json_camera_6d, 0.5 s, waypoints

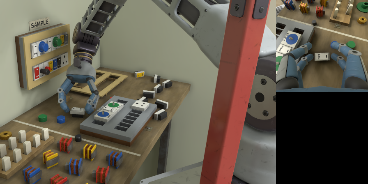R -191 49 980, -6 95 -30, -100 -7 1, 53, tips 18 -34 147, 18 34 147, -18 34 146, -18 -34 146. Base. Camera 1265, 5 -91 -40
{"arm": {"position": [-0.191, 0.049, 0.980], "rotation": [0.012, -0.298, -0.955, -0.998, -0.065, 0.008], "gripper": 0.053, "thumb": [0.018, -0.034, 0.147], "index": [0.018, 0.034, 0.147], "middle": [-0.018, 0.034, 0.146], "ring": [-0.018, -0.034, 0.146]}, "base": [0.000, 0.000, 0.000]}

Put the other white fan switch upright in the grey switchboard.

{"arm": {"position": [-0.191, 0.052, 0.978], "rotation": [-0.012, 0.014, -1.000, -0.998, -0.066, 0.011], "gripper": 0.035, "thumb": [0.018, -0.025, 0.147], "index": [0.018, 0.025, 0.147], "middle": [-0.018, 0.027, 0.147], "ring": [-0.018, -0.028, 0.147]}, "base": [0.000, 0.000, 0.000]}
